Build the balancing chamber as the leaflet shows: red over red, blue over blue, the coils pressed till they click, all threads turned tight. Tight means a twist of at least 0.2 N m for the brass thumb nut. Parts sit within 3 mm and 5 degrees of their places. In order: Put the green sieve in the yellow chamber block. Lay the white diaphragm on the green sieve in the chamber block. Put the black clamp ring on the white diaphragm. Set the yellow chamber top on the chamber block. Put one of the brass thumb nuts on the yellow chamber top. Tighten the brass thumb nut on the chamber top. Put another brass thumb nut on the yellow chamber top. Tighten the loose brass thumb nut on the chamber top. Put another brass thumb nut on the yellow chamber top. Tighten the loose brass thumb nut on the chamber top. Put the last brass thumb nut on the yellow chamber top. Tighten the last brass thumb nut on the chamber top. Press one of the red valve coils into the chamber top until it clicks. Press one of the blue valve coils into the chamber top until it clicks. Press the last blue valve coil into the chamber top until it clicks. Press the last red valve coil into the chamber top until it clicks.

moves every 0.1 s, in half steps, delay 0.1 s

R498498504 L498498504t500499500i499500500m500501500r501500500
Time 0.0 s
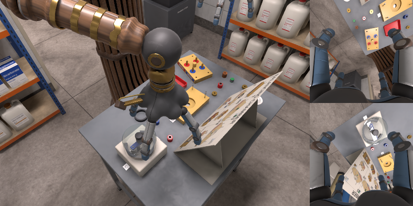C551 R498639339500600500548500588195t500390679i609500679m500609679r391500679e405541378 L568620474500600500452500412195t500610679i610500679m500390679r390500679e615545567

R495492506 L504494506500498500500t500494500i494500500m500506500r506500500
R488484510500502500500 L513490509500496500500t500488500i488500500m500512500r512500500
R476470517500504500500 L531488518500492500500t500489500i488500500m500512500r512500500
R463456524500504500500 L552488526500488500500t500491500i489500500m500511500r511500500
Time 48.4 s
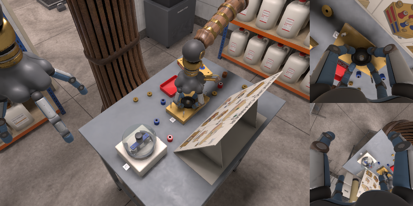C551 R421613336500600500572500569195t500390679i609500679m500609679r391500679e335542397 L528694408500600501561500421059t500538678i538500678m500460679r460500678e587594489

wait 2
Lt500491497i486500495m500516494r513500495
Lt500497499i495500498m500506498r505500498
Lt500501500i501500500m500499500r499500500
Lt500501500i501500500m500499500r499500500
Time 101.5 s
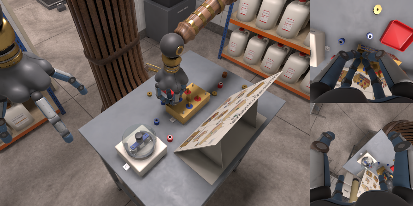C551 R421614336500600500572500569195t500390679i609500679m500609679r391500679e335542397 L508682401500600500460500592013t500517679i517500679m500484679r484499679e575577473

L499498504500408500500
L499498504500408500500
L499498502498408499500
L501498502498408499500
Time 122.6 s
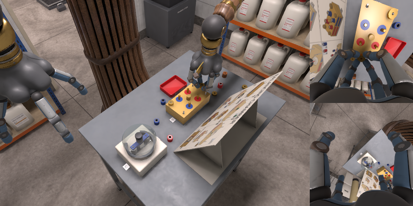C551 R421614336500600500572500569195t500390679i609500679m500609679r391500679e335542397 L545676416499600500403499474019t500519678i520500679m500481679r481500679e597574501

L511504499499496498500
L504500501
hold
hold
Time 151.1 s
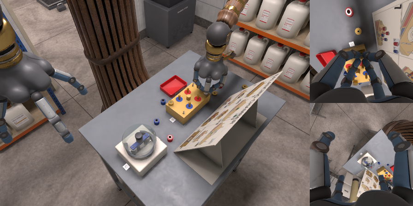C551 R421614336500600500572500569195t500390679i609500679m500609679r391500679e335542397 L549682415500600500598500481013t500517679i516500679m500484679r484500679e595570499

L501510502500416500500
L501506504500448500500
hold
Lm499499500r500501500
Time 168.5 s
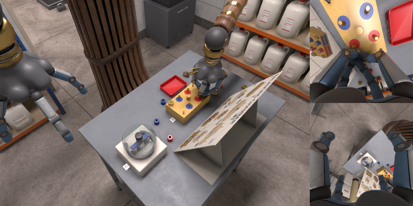C551 R420614336500600500572500569195t500390679i609500679m500609679r391500679e335542397 L547687416499600501409499541000t500510675i509514672m523499666r509494659e594570497

L511494491498514499500i466486472r512503490
L511494491498512499500t500473480i463486471m480526480r516503488
Lt500470479i460486469m480528479r518502487
Li459486468m480529478r519502487
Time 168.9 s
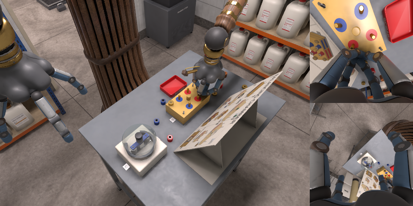C551 R420614336500600500572500569195t500390679i609500679m500609679r391500679e336542396 L547687416499600501413499549000t500510676i510514673m520499667r507498662e594570497

L499500502500500500500t500468477i457486465m479530476r520502485
Lt500468476i456486464m480531475r520502483
Lm480532473
Li456487463r518504482
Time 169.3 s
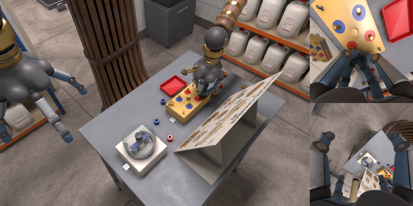C551 R420614336500600500572500569195t500390679i609500679m500609679r391500679e336542396 L547687417498600501414497550000t500506677i512513676m522499670r509497664e594570497

Lt500470476i457486462m481532472
L499498502500500500500i456487462m480533472
hold
Lt500470476r519503483
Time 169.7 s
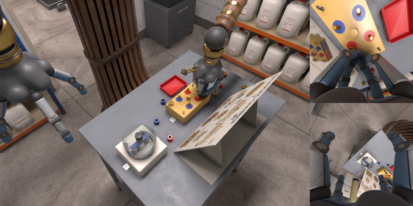C551 R420614336500600500572500569195t500390679i609500679m500609679r391500679e336542396 L546687417498600502414497550000t500506678i512513676m522499670r509497664e594570497

Li455487462m479533472
hold
L499498504500500500500m478534472
Lm479534471
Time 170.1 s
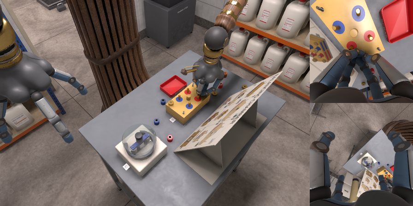C551 R421614336500600500572500569195t500390679i609500679m500609679r391500679e336542397 L546687417498600502414497551000t500505678i512512677m522499670r510497664e594570497

Li456488463r518504482
Li457488462m480534471
Lr517505482
Li458487463m481533472r516505482
Li459487463m482533472r515505482
Li460487463m482532472
Lt500473477i461491464m486531472r513506484
L501498502t500486487i474492477m487520482r499506496
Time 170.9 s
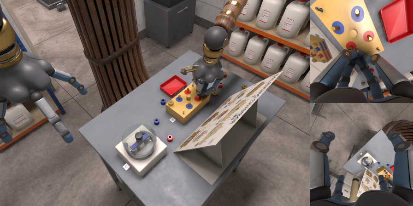C551 R420614336500600500572500569195t500390679i609500679m500609679r391500679e335542397 L546687417498600502414497551000t500504677i511512676m523498670r510497662e594570498

Lt500508498i500493495m487495499r475506510
Lt500520502i519493504m488473509r459506517
Lt500522504i521493505m489470511r459506518
Lt500516503i521492506m490472511
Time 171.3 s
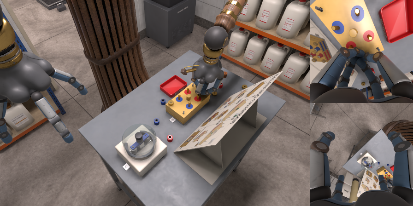C551 R421614336500600500572500569195t500390679i609500679m500609679r391500679e336542397 L546687418498600502414497551000t500507674i514514674m520497668r505498659e594570498

Li518491506m487477510r486501505
Li513490505m485480509r498499502
Li511488506m482480510
Li510487506m480480510r503499501
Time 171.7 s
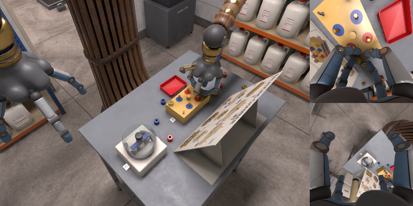C551 R420614336500600500572500569195t500390679i609500679m500609679r391500679e336542396 L544686418497600501415497552026t500527678i525512676m517481673r468502677e595570498

Li509486506m478479511r503499501
Li510485506m476478511
Li510483505m475477510r502499500
Li510482505m473477510r502499500
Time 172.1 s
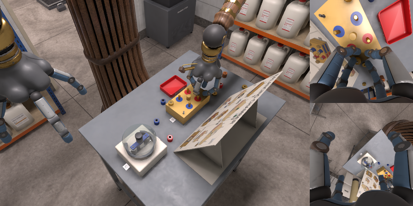C551 R420614336500600500572500569195t500390679i609500679m500609679r391500679e336542396 L544685417497600500415497553028t500527678i524510678m514479675r471501679e595570498

Lt500499501i510480504m472476510
L520512503t500501500i512479503m471474509r500499500
L525508501503492497500t500501500i513478503m469473508
L532500498504490495500t500501500i514477503m468472508
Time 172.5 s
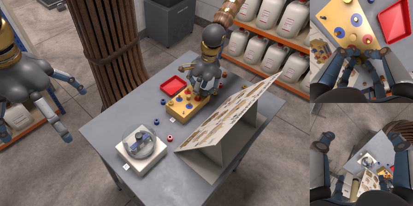C551 R420614336500600500572500569195t500390679i609500679m500609679r391500679e336542396 L543685417496600500416497554029t500527679i523507679m512478677r472500679e595569498

L539478502504484495500i515476503m467471507
L551462512504478495500i517475503m466475504
L556464530502476499500i501503500m502507497
L575482542501472496500i493514499m517519496
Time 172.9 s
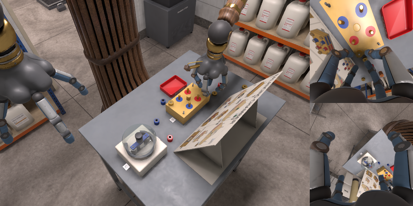C551 R422614335500600500572500569195t500390679i609500679m500609679r391500679e336542396 L551680417498600501412498547057t500528679i536483681m480451684r472500679e596566501

L572530541501472496500i492515498m518519496
L556568530501474496500i494509498m512512497
L533578517501478498500
L515568506499482498500r501500500
